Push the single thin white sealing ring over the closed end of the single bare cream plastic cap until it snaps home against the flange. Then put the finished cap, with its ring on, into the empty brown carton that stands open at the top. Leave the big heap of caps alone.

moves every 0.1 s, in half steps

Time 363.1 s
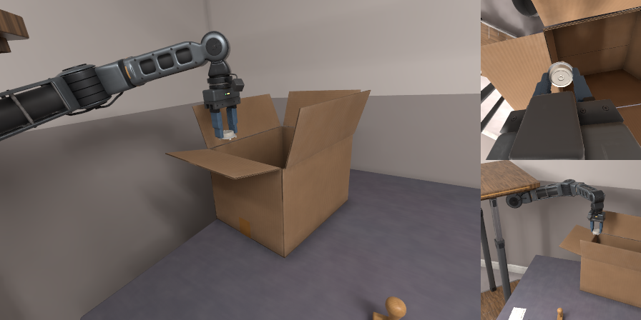C519 R487539424501600505572496570044e398497413

R562508574506500500500
R549536557506500500500
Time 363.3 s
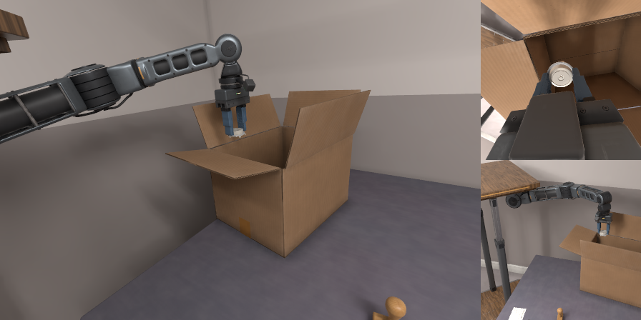C519 R494540432500600506572495570044e407498407

R532572540506500500500
R515596523
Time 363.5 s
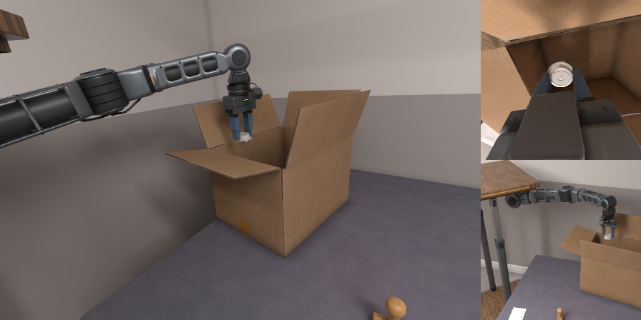C519 R497547437500600508571495570044e413502403

R506604508504500500500
R500604500
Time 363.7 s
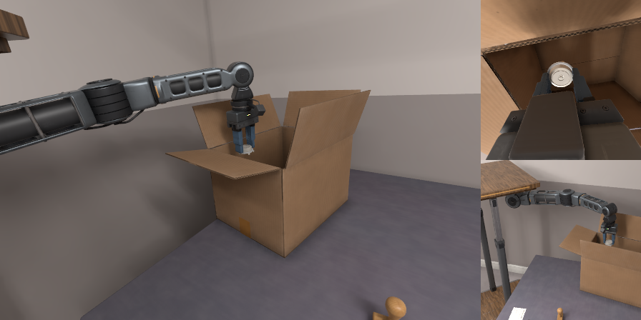C519 R498559438500600509572494570044e413508404

R500602498
R498592498
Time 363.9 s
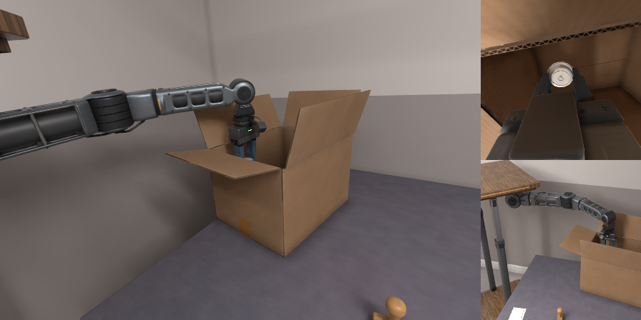C519 R499571438499600509571494570044e412514406

R498576496
R498544498
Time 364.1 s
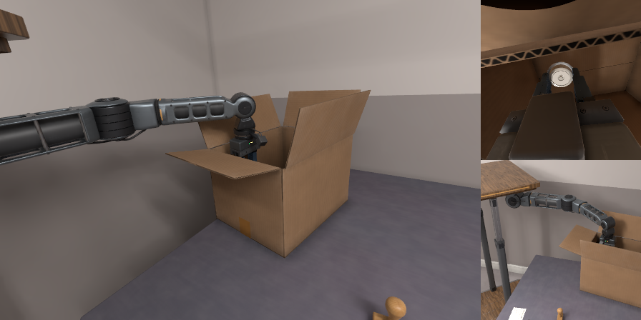C519 R498580438500600509571494570044e412519406

R498514498
hold
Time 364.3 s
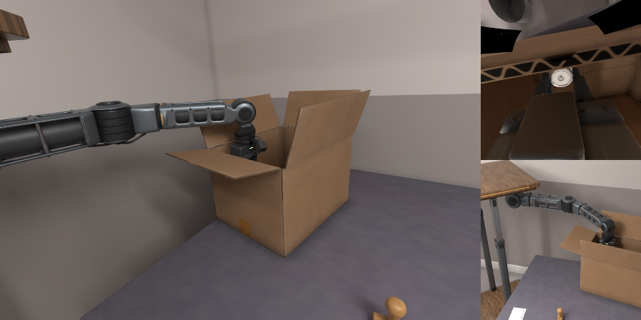C519 R498582438500600509571494570044e412520406

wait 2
R498496498
hold
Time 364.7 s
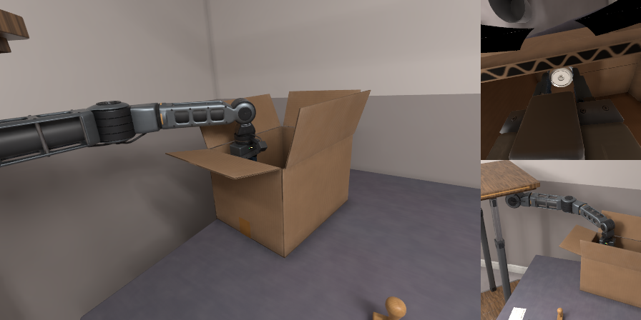C519 R498582438500600509571494570044e412520407

Re500490498
Re504474496
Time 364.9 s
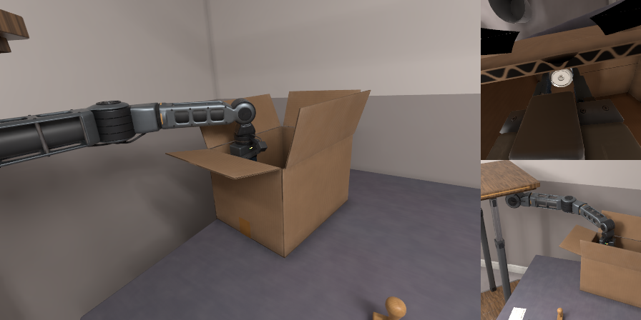C519 R498582438500600509571494570044e412519407

Re506466494
Re504470494
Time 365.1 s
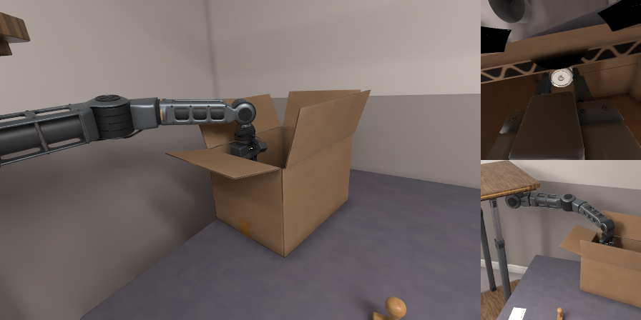C519 R498583438500600509571494570044e412516406

Re506472494
R498498498e507470490
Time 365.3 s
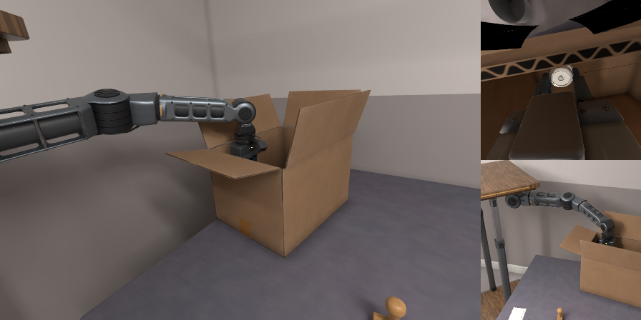C519 R498582438500600509571494570044e413513405

Re507468488
Re509478490
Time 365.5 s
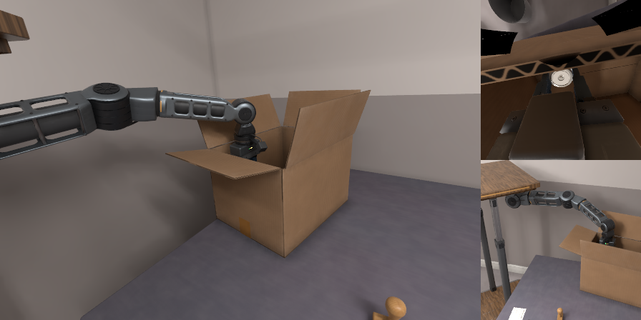C519 R498582438500600509571493570044e414509404

hold
hold
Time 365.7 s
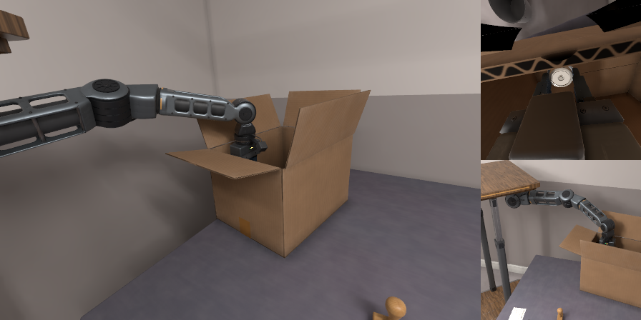C519 R498582438500600509571494570044e414508403

hold
R494524500
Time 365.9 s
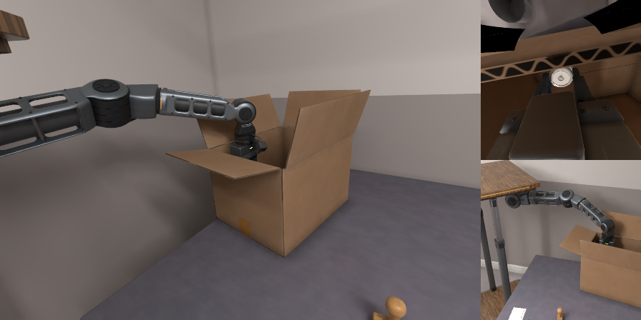C519 R498582438500600509571494570044e414508403

R492554504
R490572503
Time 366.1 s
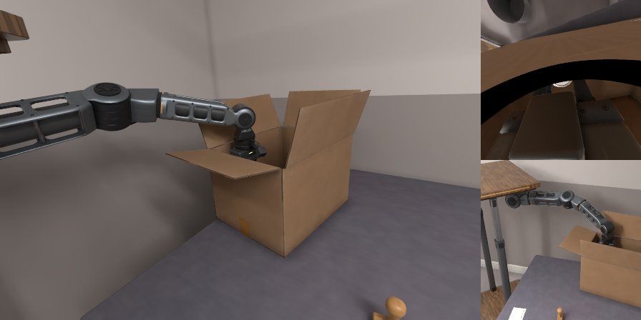C519 R498588438500600509571494570044e414511404

R492572502
R494566502500498500500
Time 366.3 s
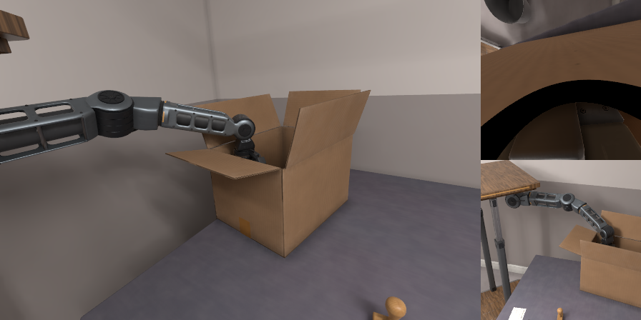C519 R497597439500600509571494570044e414516404

R496554500
R498538500
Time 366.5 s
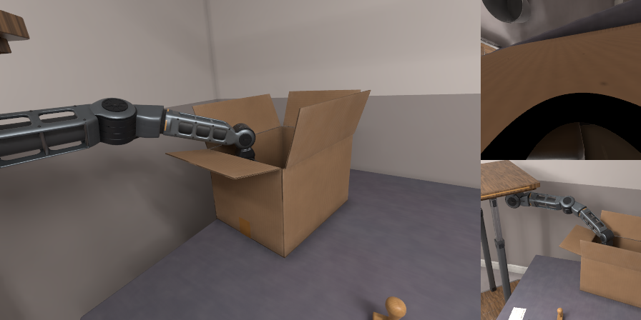C519 R497603439499600509571494570044e415520404

R498526500
R498512498
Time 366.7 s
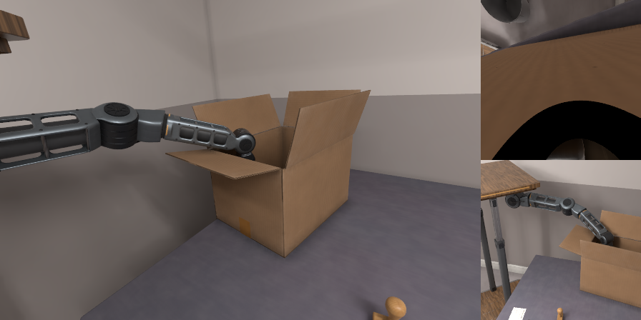C519 R497607439500600509571494570044e416523403

hold
hold
R498494498500500500516
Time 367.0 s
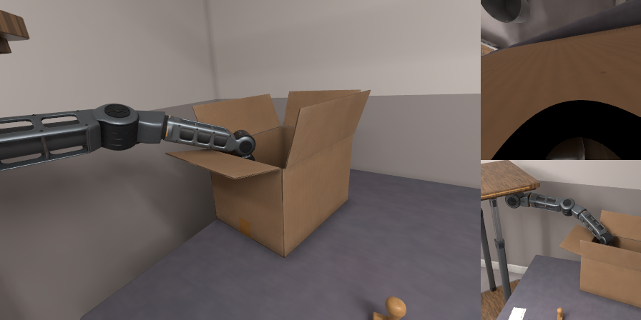C519 R496607439500600509571494570044e416523403

hold
hold
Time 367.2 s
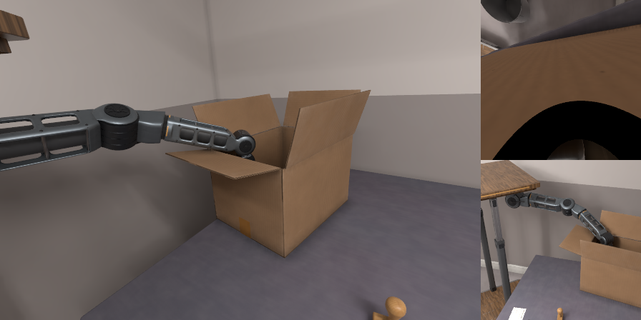C519 R496607439499600509571494570046e415523403

hold
hold
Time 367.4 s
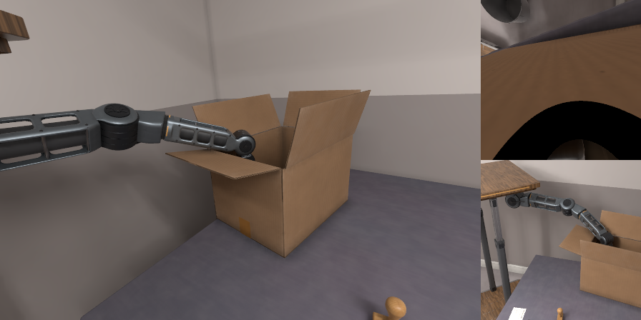C519 R496607439499600509571494570060e415523403

hold
R498492498
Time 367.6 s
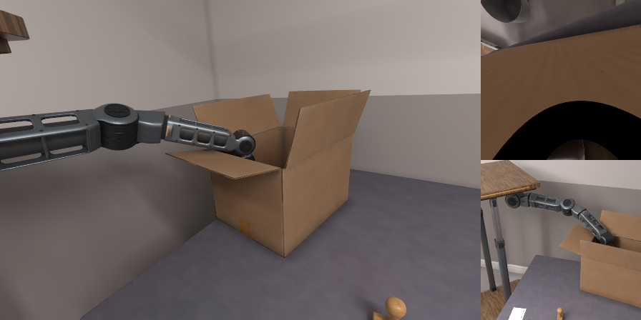C519 R496607439499600509571494570060e415523403

R500468498
R502440498
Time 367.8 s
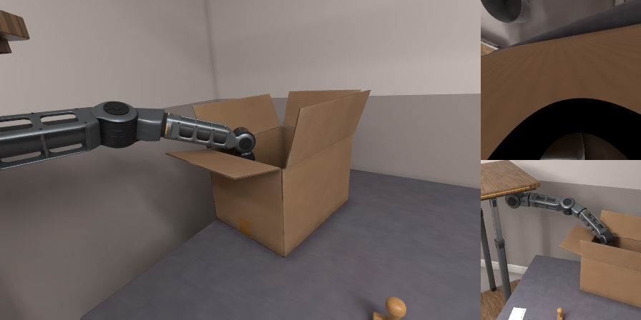C519 R497603439499600509571494570060e415521404

R504414496e498446500
R504400494
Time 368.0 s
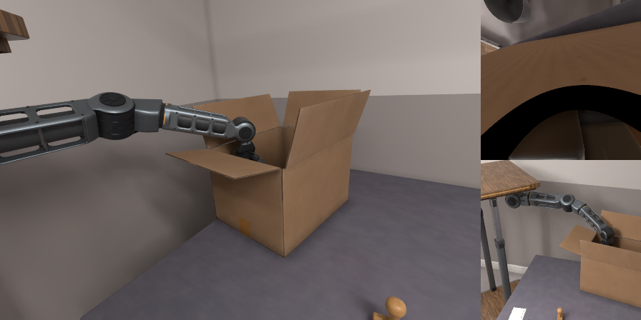C519 R497594439500600509571494570060e415516404

R506392492
R504392492
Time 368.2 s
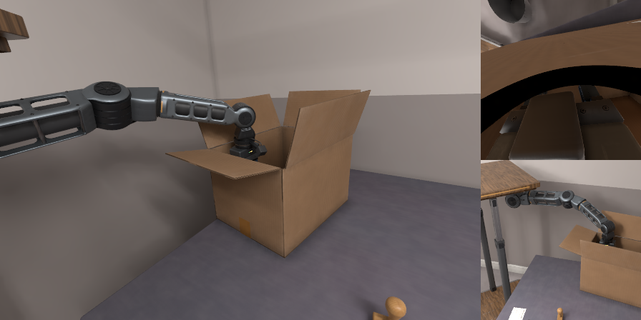C519 R498583438500600509571494570060e414509404

R504388494
R500388498
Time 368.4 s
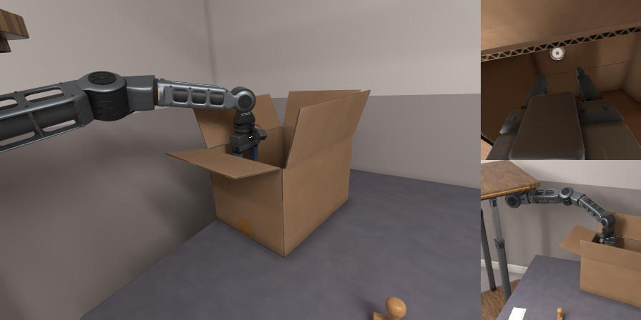C519 R499571438500600509571494570060e414503403

R498392498
R498388498
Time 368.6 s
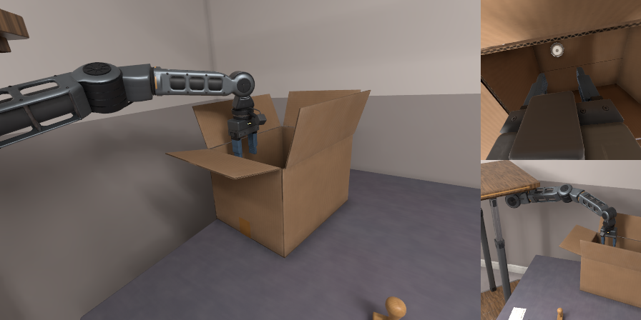C519 R498559438500600509571494570060e414498401

R494390494502500498500
R489394485502500494500
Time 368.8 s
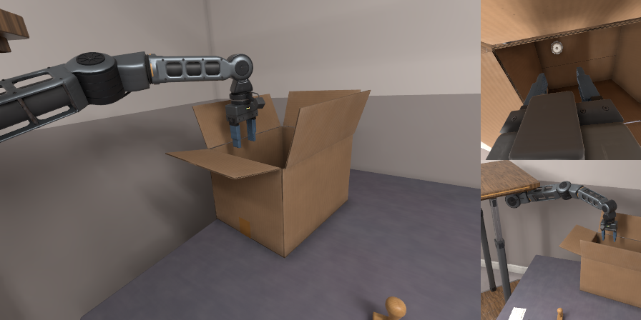C519 R498548437501600510571492570060e413493400

R470410466504502492500
R449434445504502492500e410432537
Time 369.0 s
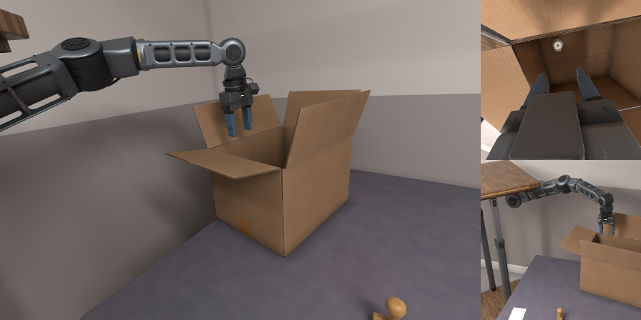C519 R494539433504599512571489570060e407485402

R436462430504500492500e397460550
R430484424504500492500e401488555
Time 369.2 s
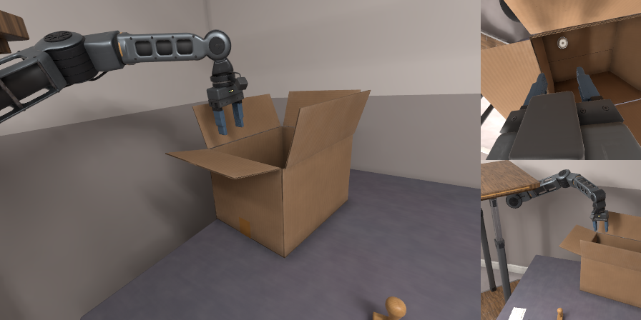C519 R487537425507599514571486569060e396480407

R428494420504502492500e409508553
R428496418502502492500e421528550
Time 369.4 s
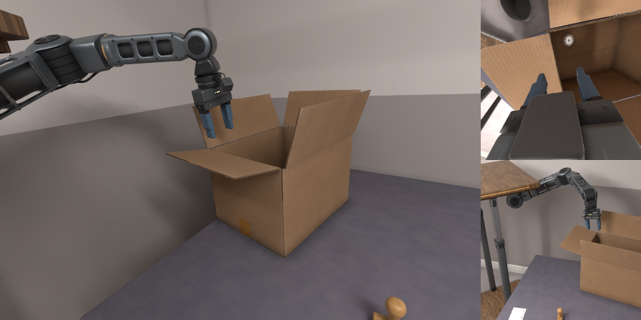C519 R480536417510598516571482568060e386480412

R428496420502500494500e433542544
R430496422502500492500e442536535
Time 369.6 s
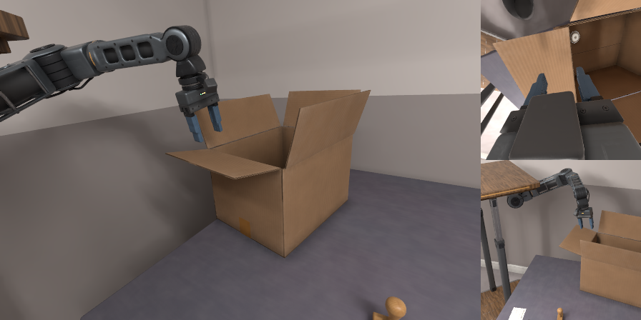C519 R472536409512598517570479568060e378483417

R432498424504500492500e447520525
R432498424504500494500e457524522
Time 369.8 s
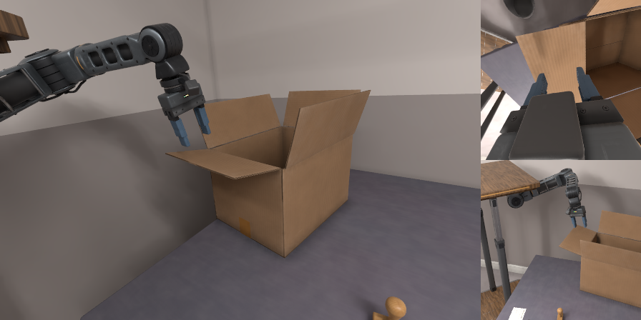C519 R465536401515597519570476567060e372485420

R434498424502500494500e459520518
R434500424502500492500e461506510
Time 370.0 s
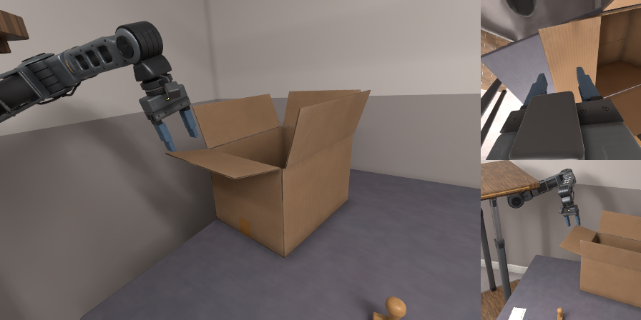C519 R458536393518596520569473567060e368487421

R434498424504502492500
R438502428504502494500
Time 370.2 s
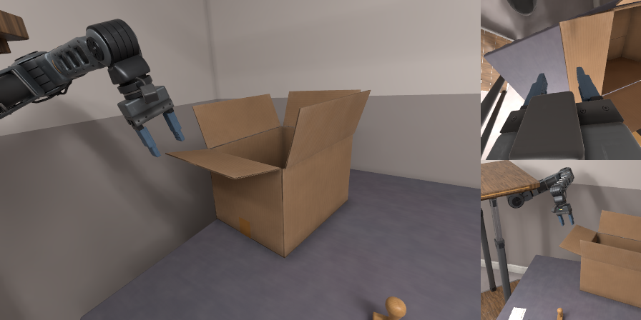C519 R451536385521595522569469566060e364486422

R449518439502500494500
R464540456502500494500
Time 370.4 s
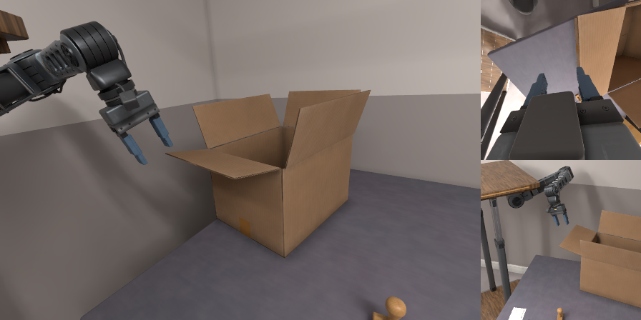C519 R446539380523594524568467565060e362485421

R491558483502502494500
R516566509502502494500
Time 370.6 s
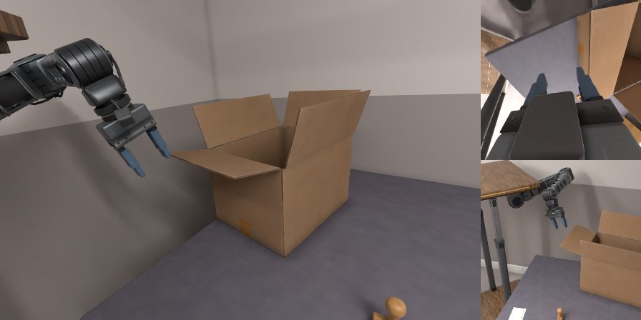C519 R446546379526593525568464564060e362487422

R527570520502500496500
R527564522
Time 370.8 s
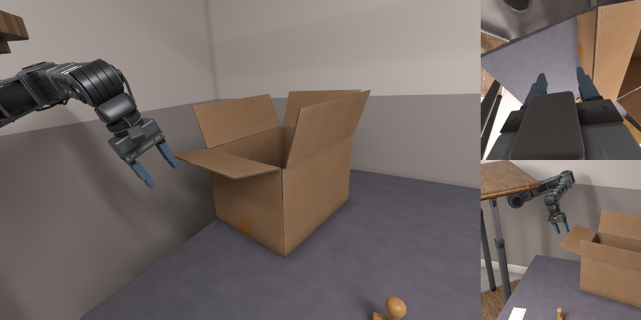C519 R449554382527593525567463564060e363492424

R523556519
R517546515
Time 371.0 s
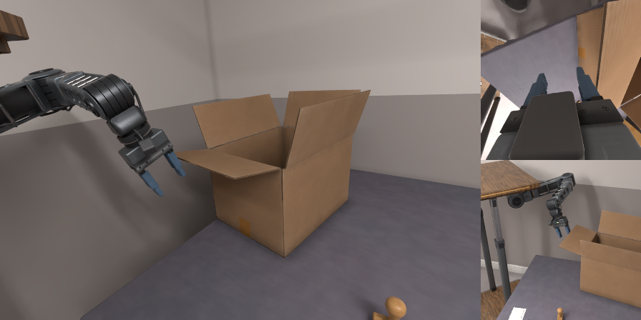C519 R451560384526593525567463564060e365496425

R510526509
hold
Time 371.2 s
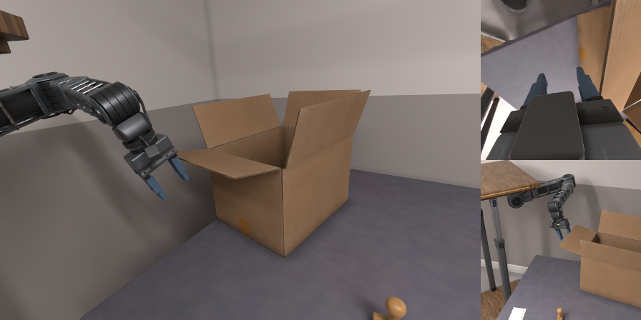C519 R452562385527593525567463564060e366498425

hold
hold
R504474500
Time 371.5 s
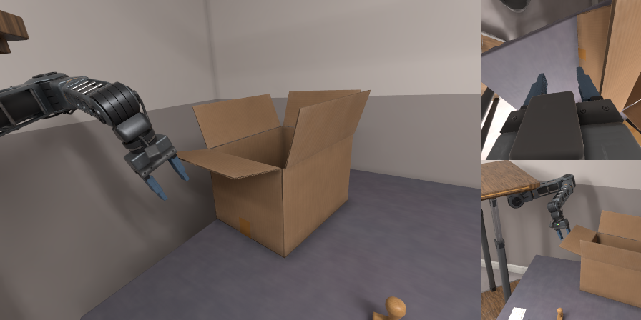C519 R452562385527593525567463564060e366499425

R510452503502500498500
R510440505
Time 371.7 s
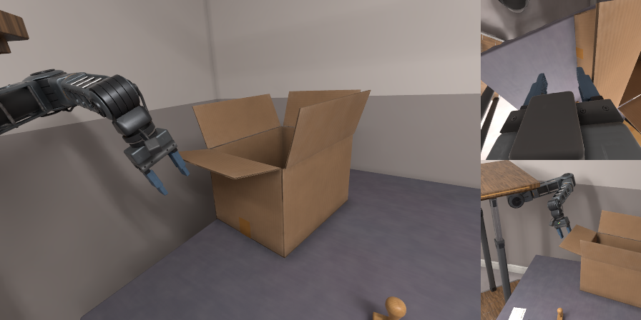C519 R453557385527593526567463564060e365496424

R510440507498500502500
R510438509492500508500
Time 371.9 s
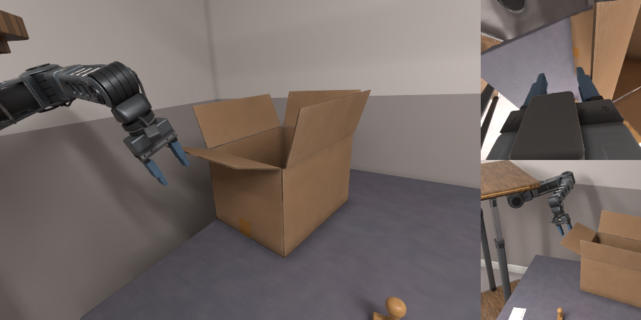C519 R454551386527593525567463564060e365493424

R510438509487500513500e506484494
R511440511485500515500
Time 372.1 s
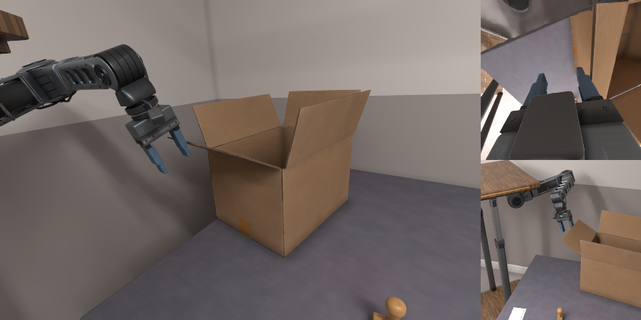C519 R455545387522595521569469566060e366491423

R513444513485500517500
R517444515485500517500
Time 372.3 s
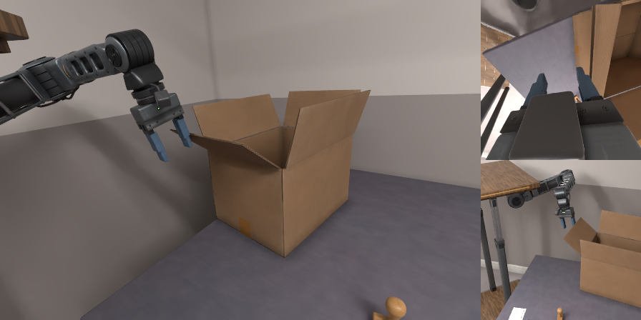C519 R457539389516598515570478568060e368489422

R519446517485500517500
R523452519485500517500
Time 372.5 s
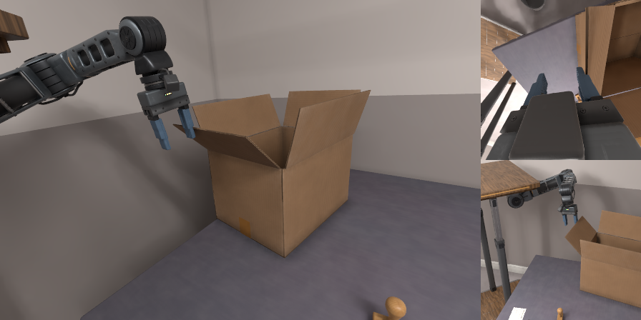C519 R459533391510599509572487568060e371487421

R527454524485500517500
R532460530489500511500
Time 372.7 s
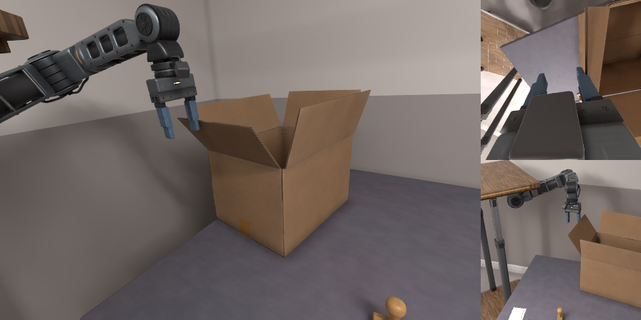C519 R462528394504600503572496569060e375486419

R534468532494500506500
R534476532498500504500
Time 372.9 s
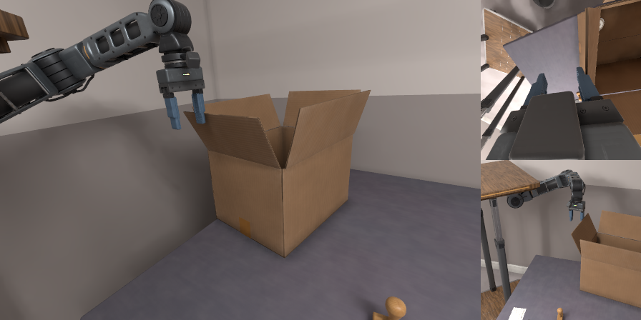C519 R465525397501600500572499569060e379486418

R531482528
R523486521
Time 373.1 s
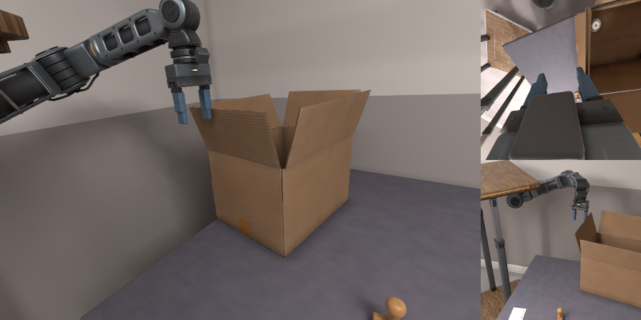C519 R469523401500600499572500569060e383485416

R515490515
R508494506
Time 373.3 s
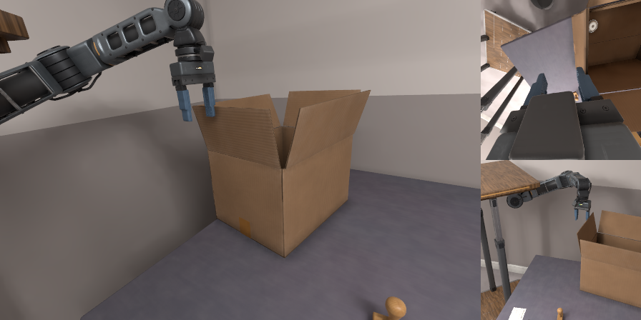C519 R471522403500600500572500569060e384485415

R502496500
hold
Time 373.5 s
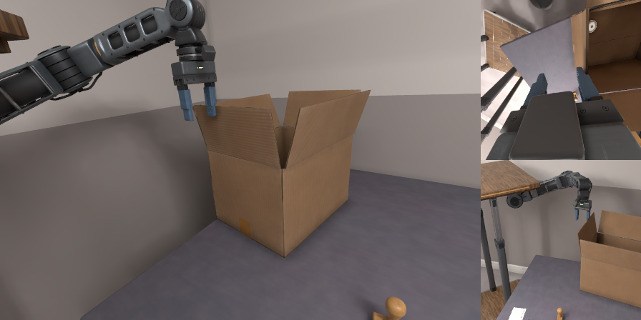C519 R471522403500600500572500569060e384485415

hold
hold
R485484483
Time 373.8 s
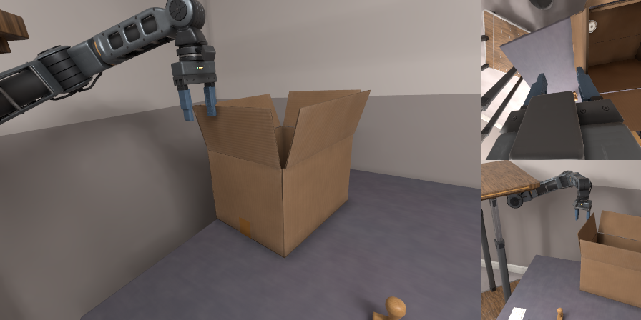C519 R471522403500600500572500569060e384485415

R468472468
R456464460
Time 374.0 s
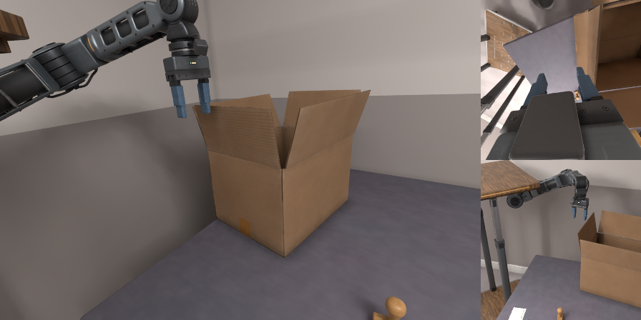C519 R467519399500600500572500569060e382483416

R454462455
R458464458500498500500
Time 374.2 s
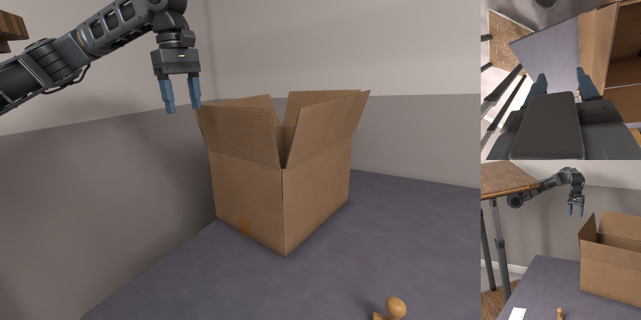C519 R462515394501600500572499569060e378481416

R464470464
R479482479
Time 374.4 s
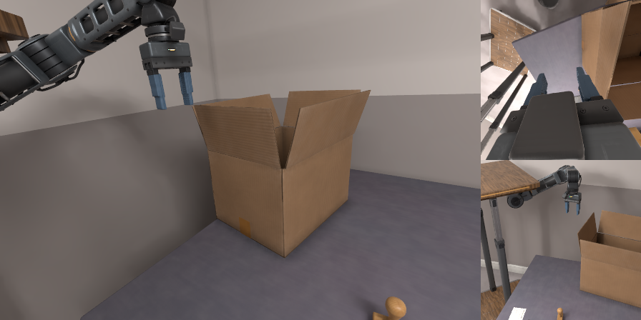C519 R459512391501600500572499570060e376478415

R493492490
hold
